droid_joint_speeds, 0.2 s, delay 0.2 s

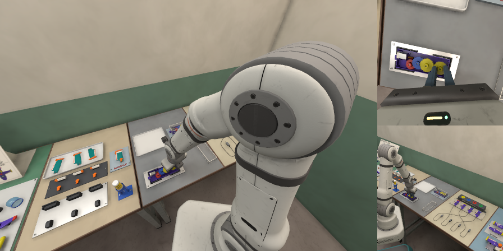R joints -48 9 142 -1 15 1, 306 272 843, 16 17 -97, 75 -67 1, 17. Torso joints 408. Base. Camera 5 159 1442, 71 8 -70, 11 -99 0

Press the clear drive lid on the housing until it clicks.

[0.31, -0.28, -0.05, 0.14, 0.38, -0.27, 0.78, 0.000, 0.000, 0.000, 0.00]
